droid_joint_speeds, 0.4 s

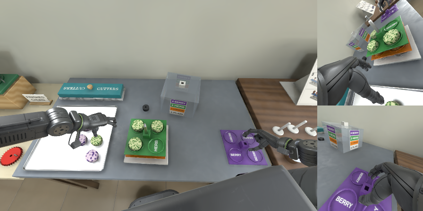R joints 96 119 -142 105 151 -15 -53, 260 -467 57, 12 46 -88, 97 -26 -1, 53, tips 13 6 105, 20 72 105, 5 72 106, -8 33 56, -18 33 50. L joints 90 53 -124 112 71 -21 -3, 450 141 104, 9 2 -100, -37 93 -1, 74, tips 12 5 105, 20 -83 106, 6 -82 105, -8 -34 56, -18 -34 49. Torso joints 834. Base. Camera 124 -19 655, 58 -14 -80, -24 -97 0

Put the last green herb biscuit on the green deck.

[0.01, 0.00, -0.01, -0.01, 0.00, 0.00, 0.00, 0.34, 0.000, 0.000, 0.000, 0.000, 0.000, 0.000, 0.000, 0.000, 0.000, 0.000, 0.000, 0.000, 0.000, 0.000, 0.000, -0.46, 0.18, 0.28, -0.38, 1.01, -0.02, -1.58, 0.08, 0.000, 0.000, 0.000, 0.000, 0.000, 0.000, 0.000, 0.000, 0.000, 0.000, 0.000, 0.000, 0.000, 0.001, 0.002, 0.001, 0.000, 0.000, 0.000]
